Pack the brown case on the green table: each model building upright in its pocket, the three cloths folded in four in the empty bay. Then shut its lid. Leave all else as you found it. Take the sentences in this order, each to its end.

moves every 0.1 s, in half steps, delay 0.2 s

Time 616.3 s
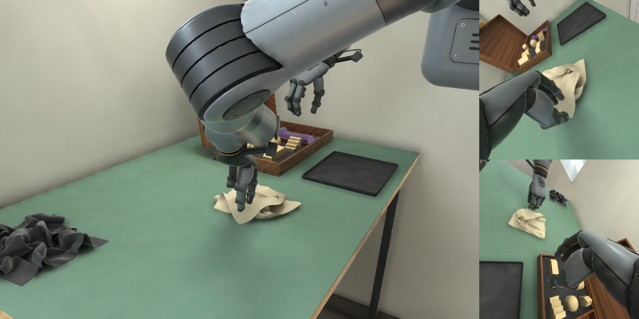C520 R545565533500600500411500454040t517519624i526575625m506575625r487540567e638468528 L501599453499600496476496403026t517474623i525432625m506432625r487460567e494513351

L499518502
L499520502503500499500
L500520500
L500516500500500500500
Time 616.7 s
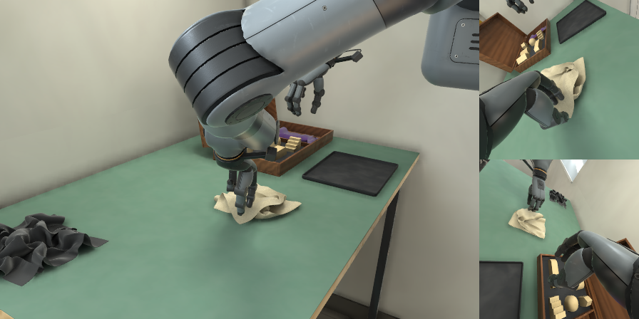C520 R545565533500600500411500454040t517519624i526575625m506575625r487540567e638468528 L501602454499600496476496403026t517474623i525432625m506432625r487460567e495515352

L500512500
L500508500
hold
hold
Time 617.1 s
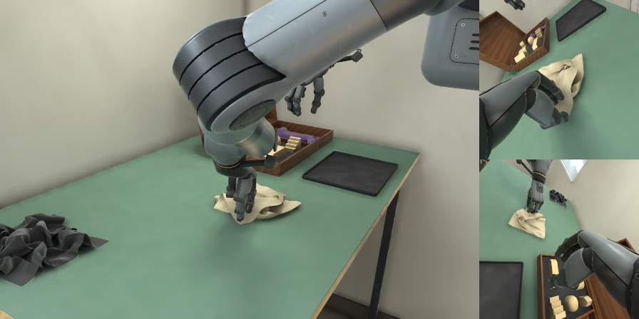C520 R545565533500600500411500454040t517519624i526575625m506575625r487540567e638468528 L501605454499600497476497403026t517474623i525432625m506432625r487460567e495517353

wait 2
L500502500
hold
L500502500
L500504500
hold
